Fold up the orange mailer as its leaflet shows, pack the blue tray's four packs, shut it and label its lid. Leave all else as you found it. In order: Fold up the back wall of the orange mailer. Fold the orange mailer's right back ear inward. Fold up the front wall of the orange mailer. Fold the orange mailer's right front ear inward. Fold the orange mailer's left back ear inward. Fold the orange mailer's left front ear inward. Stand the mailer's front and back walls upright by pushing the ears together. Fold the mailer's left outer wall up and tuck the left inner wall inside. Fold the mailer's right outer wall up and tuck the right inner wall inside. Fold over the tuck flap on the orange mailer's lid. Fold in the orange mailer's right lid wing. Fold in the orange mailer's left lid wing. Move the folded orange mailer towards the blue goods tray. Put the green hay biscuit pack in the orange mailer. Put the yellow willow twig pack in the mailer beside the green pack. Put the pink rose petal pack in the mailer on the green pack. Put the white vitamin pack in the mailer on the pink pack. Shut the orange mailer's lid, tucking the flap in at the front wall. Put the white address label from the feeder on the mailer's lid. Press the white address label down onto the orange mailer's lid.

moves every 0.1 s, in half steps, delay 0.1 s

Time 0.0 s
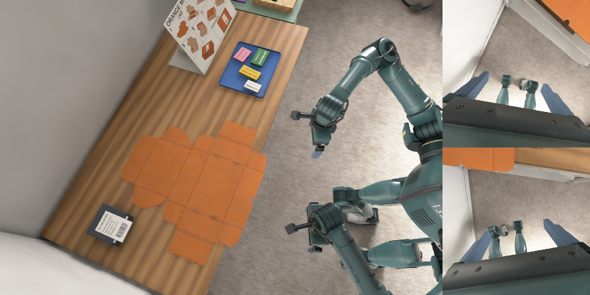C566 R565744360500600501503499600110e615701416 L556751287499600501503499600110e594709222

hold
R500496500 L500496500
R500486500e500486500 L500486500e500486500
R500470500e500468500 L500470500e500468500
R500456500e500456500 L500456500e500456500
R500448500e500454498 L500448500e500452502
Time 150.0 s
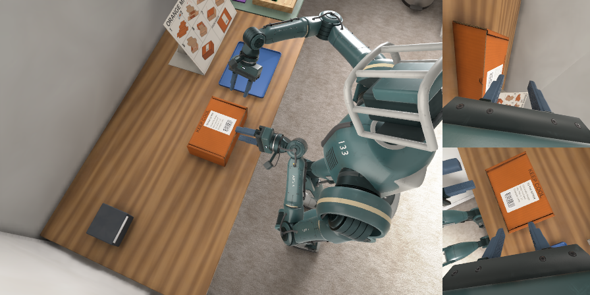C566 R502750415475589461416500554050e585716463 L501749373409520537481402507051e549779289

hold
hold
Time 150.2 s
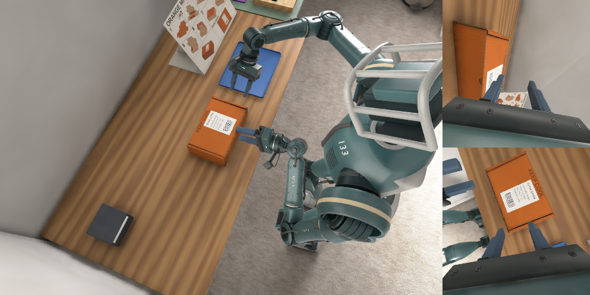C566 R502750415475589461416500554050e585716463 L501749373409520537481402507051e549779289

done
